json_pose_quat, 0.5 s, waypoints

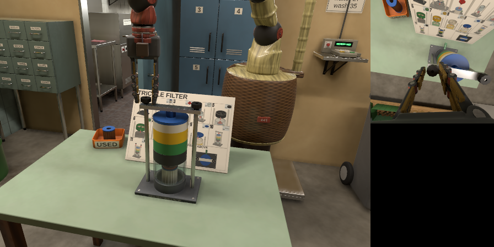R 577 -484 328, -1 0 -100, -9 100 0, 40. Camera 1337 -331 572, -92 -3 -40, -5 100 4
{"arm": {"position": [0.577, -0.484, 0.328], "rotation": [0.003, 0.045, -0.999, -0.002], "gripper": 0.040}}

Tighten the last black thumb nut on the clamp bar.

{"arm": {"position": [0.578, -0.484, 0.327], "rotation": [0.003, 0.532, -0.846, -0.002]}}
